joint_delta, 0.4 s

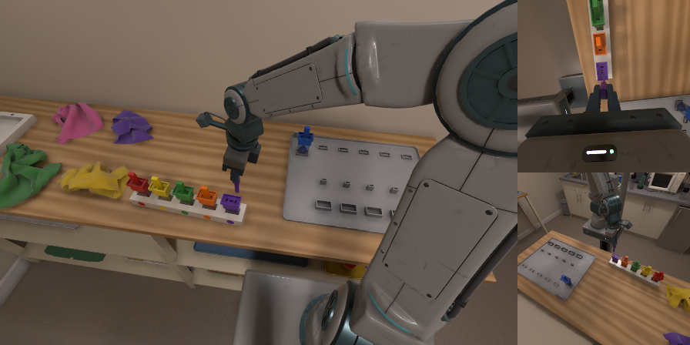R joints 19 15 64 121 -8 46 -37, 359 274 1082, -2 17 -98, 100 -7 -3, 11. Torso joints 570. Base. Camera -3 162 1573, 60 9 -79, 15 -99 0

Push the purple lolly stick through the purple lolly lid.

R420538458507450460569489 B500500500
